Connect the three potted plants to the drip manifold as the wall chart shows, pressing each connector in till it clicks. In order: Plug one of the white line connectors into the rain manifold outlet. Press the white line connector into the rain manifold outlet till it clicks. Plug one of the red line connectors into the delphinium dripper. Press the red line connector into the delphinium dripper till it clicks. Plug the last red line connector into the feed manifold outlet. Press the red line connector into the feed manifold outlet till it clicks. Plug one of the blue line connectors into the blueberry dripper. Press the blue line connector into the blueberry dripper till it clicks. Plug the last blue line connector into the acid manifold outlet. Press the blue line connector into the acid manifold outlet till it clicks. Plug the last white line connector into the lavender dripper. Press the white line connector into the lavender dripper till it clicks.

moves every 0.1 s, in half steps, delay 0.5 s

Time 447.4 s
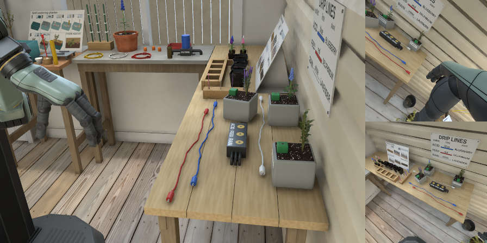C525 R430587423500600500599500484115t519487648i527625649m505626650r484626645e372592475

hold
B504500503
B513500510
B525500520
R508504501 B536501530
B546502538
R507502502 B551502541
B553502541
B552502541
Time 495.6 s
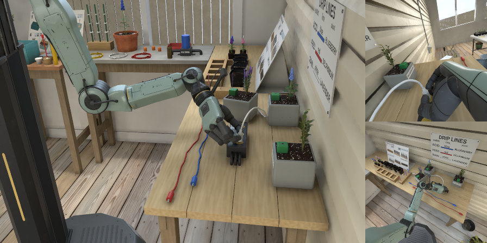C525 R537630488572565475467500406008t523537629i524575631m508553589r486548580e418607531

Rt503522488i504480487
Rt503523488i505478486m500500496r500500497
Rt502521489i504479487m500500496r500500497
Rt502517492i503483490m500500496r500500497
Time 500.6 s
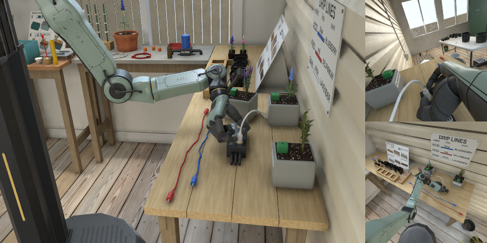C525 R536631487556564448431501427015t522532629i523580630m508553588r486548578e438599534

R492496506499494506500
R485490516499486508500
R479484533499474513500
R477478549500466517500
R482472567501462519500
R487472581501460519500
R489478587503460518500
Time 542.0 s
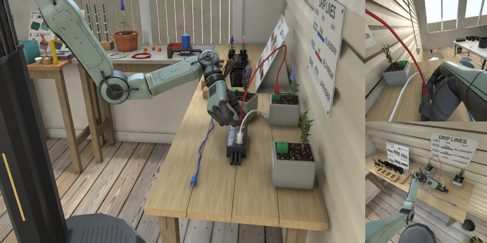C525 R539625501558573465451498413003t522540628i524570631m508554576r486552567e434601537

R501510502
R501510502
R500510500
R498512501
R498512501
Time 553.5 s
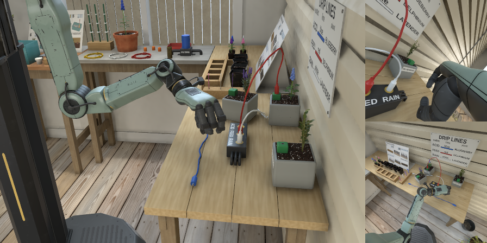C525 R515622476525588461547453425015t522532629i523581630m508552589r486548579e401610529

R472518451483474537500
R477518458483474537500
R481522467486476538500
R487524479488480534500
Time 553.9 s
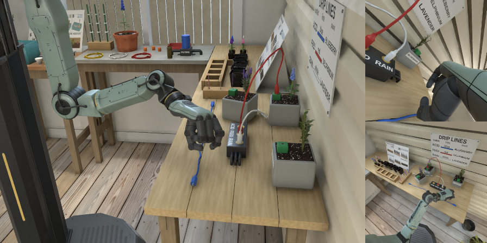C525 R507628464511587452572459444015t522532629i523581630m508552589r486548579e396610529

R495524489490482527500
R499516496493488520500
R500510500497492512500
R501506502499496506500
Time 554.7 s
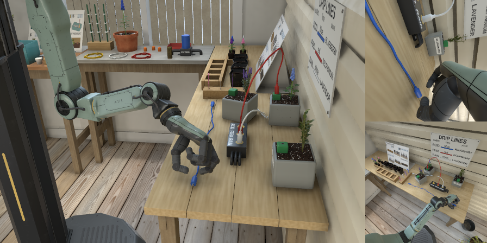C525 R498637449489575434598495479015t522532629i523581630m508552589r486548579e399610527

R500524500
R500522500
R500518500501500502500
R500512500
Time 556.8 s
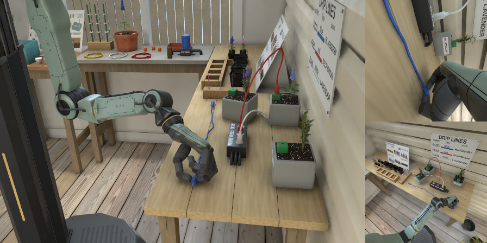C525 R499643450488574434598498480004t522539629i524571631m508552589r486548579e399610527

R498494501m500500496r500500497
R498486501m500500496r500500497
R500472500t501509497i501491496m500500496r500501497
R500466500t501505498i500494497m500500496r500501497
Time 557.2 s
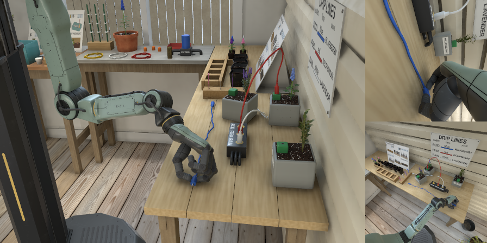C525 R499643449488574434598498480002t522540628i524570630m508552586r486548577e399610527

R502476499i500495498r500501497
Rm500501497r500501497
Rt501505498
Rm500501498r500501498
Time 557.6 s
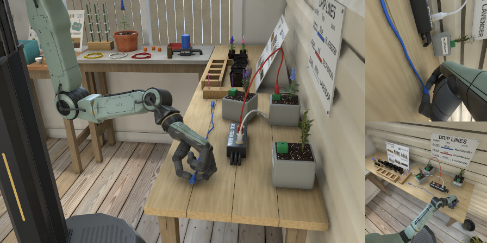C525 R498641450488574434598499480002t522540628i525570631m508553581r486548573e399610527

R499498498
R495490496500500497500i501495497r500501499
R491478491502502493500
R477466475505506484500r500501500
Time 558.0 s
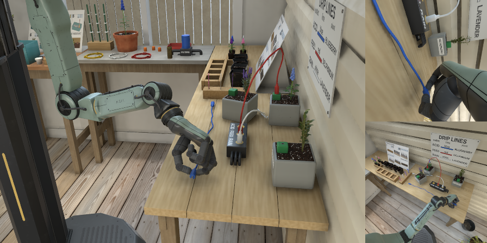C525 R499637450488574434598499480003t522540628i524570631m508553577r486550568e400610527

R461456457510510473500
R450450442515512467500
R444448434517512465500
R444446430518512467500t501507497i501494497
R445446429519512469500t501508497i502492496
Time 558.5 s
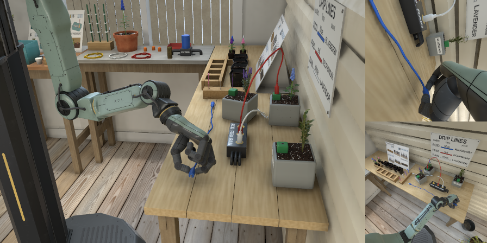C525 R498635449489575435598496480003t522540629i524570631m508554576r486551567e399610527

R458444432519510469500t501509496i502491495
R498434440522510466500t501510496i502490495
R543432457525510467500t501512495i501489494
R583446484529508469500
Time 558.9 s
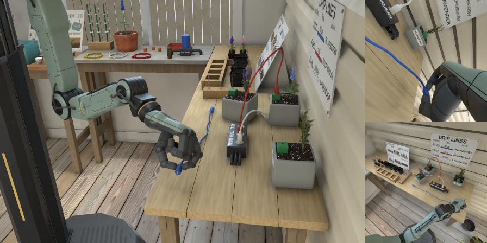C525 R488624437503583444593476471003t522540629i524570631m508554576r486552567e395610528

R605464508529508469500t502511495
R613472522530508470500t502512494i502488493
R613474526532506472500
R614480531533506474500
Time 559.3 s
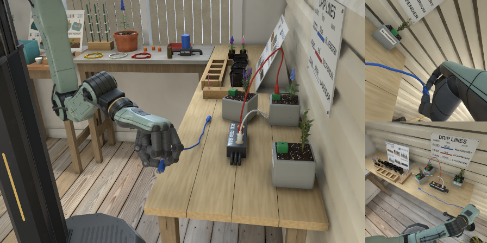C525 R482612423521588457582460459003t522540628i525570631m508554576r486552567e399609521

R612488537534508475500
R609494547536508478500
R605500555536508481500
R598508562537508483500
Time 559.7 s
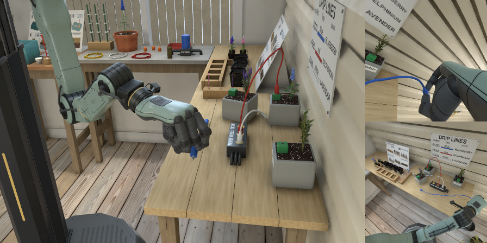C525 R503602424540588475568453444003t522540629i524570631m508554576r486552567e409607510

R589516564538510484500
R578522559539510486500
R565524552539512489500
R546528539537512493500
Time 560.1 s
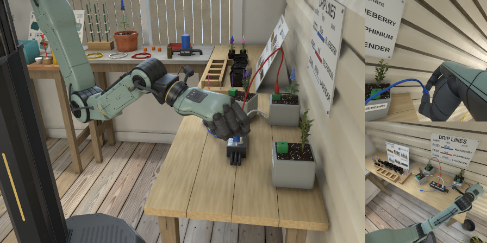C525 R528599432555584496557459428003t522540629i524570631m508554576r486552567e420603505

R530528525534510495500
R517524513523508498500
R505518504514506499500
R498510501t501510495i502490494
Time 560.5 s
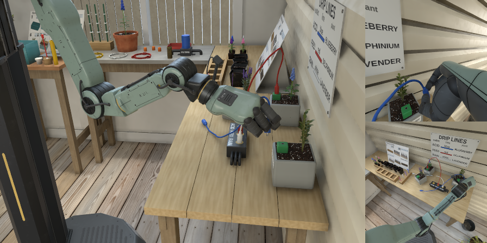C525 R549601446564575515547477415003t522540629i524570631m508554576r486552567e429600506

Rt501506497i501493496
Rt501505498i501495497
hold
R503500500
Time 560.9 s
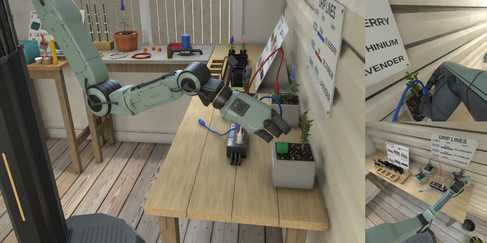C525 R557607452569567527540497408003t522540629i524570631m508554576r486552567e433599506

R510504503
R515506507501500502500
R515510507502500503500
R512514506
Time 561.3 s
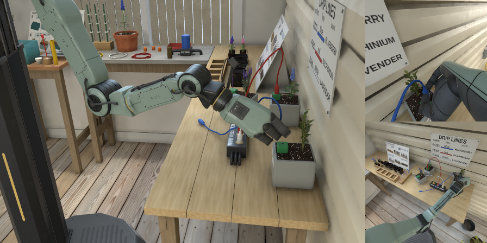C525 R557608452569566528538499408003t522540629i524570631m508554576r486552567e432599506

R507512502501500502500
R501510502
R500508500
R500510500
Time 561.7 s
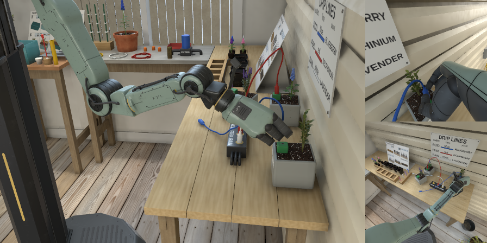C525 R558609453569567528538500408003t522540629i524570630m508554576r486552567e434598506

R500510500
R498510501500502500500
R498510501500510500500
R500510503500520500500i501494497
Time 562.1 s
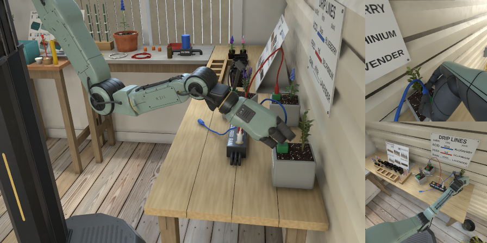C525 R560611454568567529539501408003t522540629i524570630m508554576r486552567e435598506

R498510504501532502500t500507497i501493497
R499512506501540502500t500508497i501492496
R499512506500544500500t501510496i502491495
R499510506500540500500t500511496i502489495
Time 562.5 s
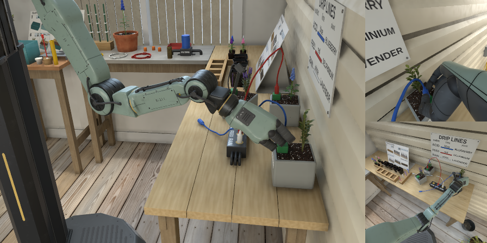C525 R560613454568567529538501408003t522540628i524570630m508554576r486552567e434598506

R501508504500524500500t500512495i502488494
Rt501512495
hold
R503508500501502502500
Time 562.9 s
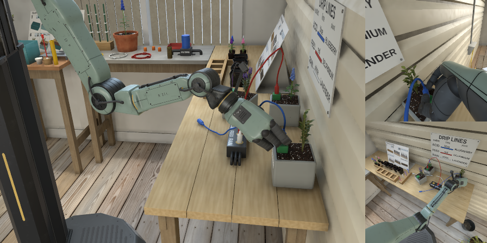C525 R560614453573567514517502401003t523540628i524570630m508554576r486552567e434599511

hold
hold
R501502502
R501498502t501509496i502491495
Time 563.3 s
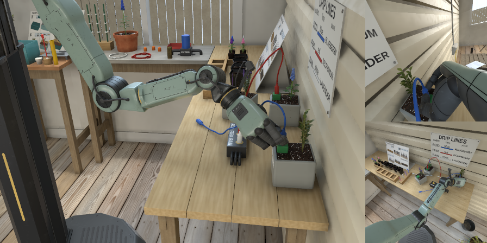C525 R560614453575566499498501400003t522540628i524570630m508554576r486552567e436599514

Rt500503499i500497499
Rt500499500i500501500
hold
Rt500498500i500501500
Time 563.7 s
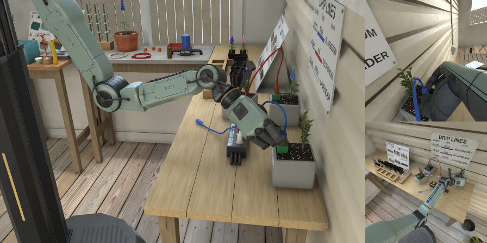C525 R560614453574567499497501400003t523540628i524570630m508554576r486552567e437599514

Ri500501500
Rt501497500i500503500
Rt500498500
Ri499503500m500499503r500499502
